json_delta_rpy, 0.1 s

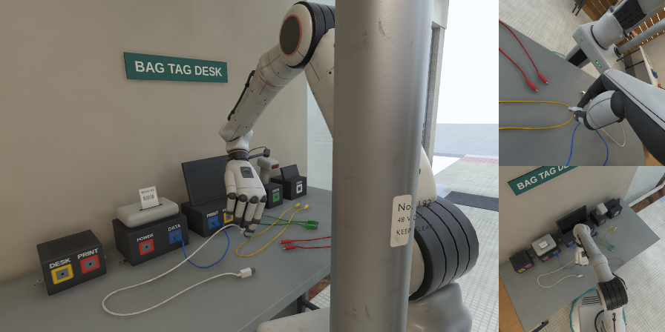R 507 123 931, 9 19 -98, -98 -15 -12, 0, tips 23 54 176, 23 82 178, 9 64 88, -15 61 79, -32 60 72. Base. Camera -210 278 1268, 95 -23 -20, -25 -97 -5

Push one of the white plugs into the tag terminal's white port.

{"arm": {"position": {"x": 9.6, "y": -7.4, "z": 1.5}, "rotation": {"roll": 6.2, "pitch": -2.4, "yaw": 1.5}, "thumb": {"thumb_x": -0.1, "thumb_y": 1.0, "thumb_z": -0.5}, "index": {"index_x": 0.3, "index_y": -1.0, "index_z": -0.6}}}
